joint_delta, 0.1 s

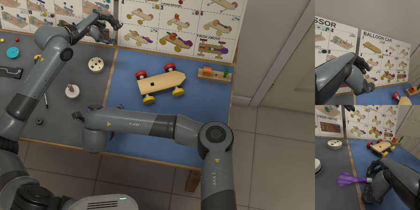R joints 80 10 -80 90 -138 93 -41, 438 177 -2, 14 32 -94, 81 -58 -8, 14, tips 17 25 107, 26 67 108, 6 44 75, -13 40 67. L joints 28 50 -12 98 76 -51 45, 680 219 153, 10 -80 -59, -99 -11 -2, 37, tips 17 -20 123, 26 -74 125, 6 -74 125, -13 -40 67. Torso joints 589. Camera 51 -93 1289, 35 9 -93, 26 -97 0

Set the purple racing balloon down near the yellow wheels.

R499499499497500498499499t501501500i500500501m500500499r500500499 L501500500499501500499501t500500500i500500500m500500500r500500500
